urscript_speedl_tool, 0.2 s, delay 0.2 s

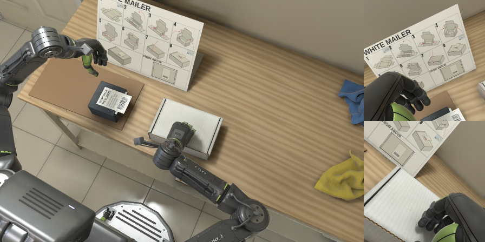R -16 1158 395, 4 100 9, 36 -10 93, 24, tips 16 31 123, 21 68 125, 4 71 125, -13 72 121, -28 74 109. L -265 950 563, 18 95 -24, -35 -17 -92, 31, tips 15 -23 124, 21 -69 125, 4 -69 125, -12 -69 122, -28 -70 109. Base. Camera 2058, 0 93 37, 100 0 0

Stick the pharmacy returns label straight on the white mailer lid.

speedl(in_tool([0.075, 0.024, -0.008, -0.22, 0.26, -0.54]), a=5) # right
rq_move(164) # right
set_thumb([0.000, 0.000, 0.000]) # right
set_index([0.000, 0.000, 0.000]) # right
set_middle([0.000, 0.000, 0.000]) # right
set_ring([0.000, 0.000, 0.000]) # right
set_little([0.000, 0.000, 0.000]) # right
speedl(in_tool([0.000, 0.000, 0.000, 0.00, 0.00, 0.00]), a=5) # left
rq_move(201) # left
set_thumb([0.000, -0.013, 0.000]) # left
set_index([0.000, 0.013, 0.000]) # left
set_middle([-0.005, 0.013, 0.000]) # left
set_ring([0.000, 0.016, 0.000]) # left
set_little([-0.001, 0.015, 0.000]) # left
set_base([0.000, 0.000, 0.00])
